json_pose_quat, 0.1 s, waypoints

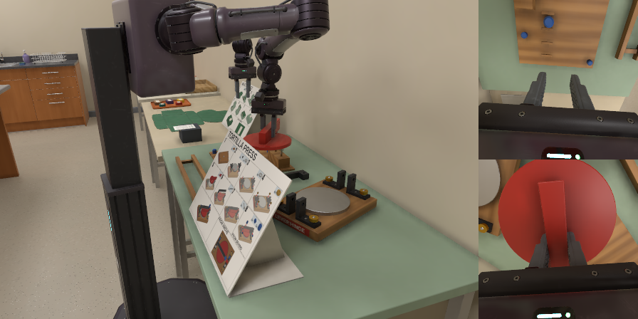R 385 -120 1029, -1 -1 -100, -68 74 0, 24. L 466 218 1099, -1 0 -100, -98 19 1, 35. Base. Camera -242 -1115 1396, 42 83 -37, 89 -46 -2
{"right": {"position": [0.385, -0.120, 1.029], "rotation": [0.007, 0.362, -0.932, 0.002], "gripper": 0.024}, "left": {"position": [0.466, 0.218, 1.099], "rotation": [0.002, 0.637, -0.771, -0.004], "gripper": 0.035}, "base": [0.000, 0.000, 0.000]}

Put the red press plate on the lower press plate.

{"right": {"position": [0.384, -0.119, 1.032], "rotation": [0.006, 0.362, -0.932, 0.002], "gripper": 0.000}, "left": {"position": [0.465, 0.219, 1.099], "rotation": [0.002, 0.635, -0.772, -0.002]}, "base": [0.003, -0.034, -0.168]}
